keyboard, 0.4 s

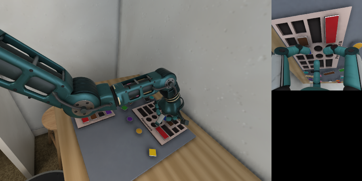R 175 440 411, -8 98 17, -99 -9 6, 39, tips 0 -29 137, 24 14 137, -23 13 136. Base. Camera 476, 7 58 81, 99 -12 0

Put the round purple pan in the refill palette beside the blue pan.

> a91 w7 e12
